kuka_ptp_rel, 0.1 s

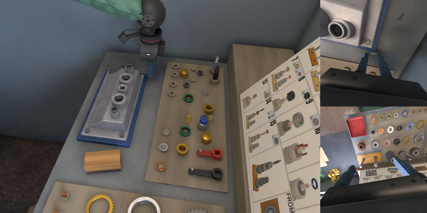R joints 108 43 -88 118 -72 96 -104, 633 -105 400, 0 0 -100, 0 100 0, 110. L joints 78 84 -95 89 89 -73 2, 651 769 30, 0 0 -100, 7 100 0, 29. Torso joints 668. Base. Camera 710 112 601, -2 65 -76, 100 6 2

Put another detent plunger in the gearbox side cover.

L: PTP_REL {A1 -0.47, A2 -0.15, A3 -0.10, A4 -0.17, A5 -0.03, A6 0.57, A7 -0.01}
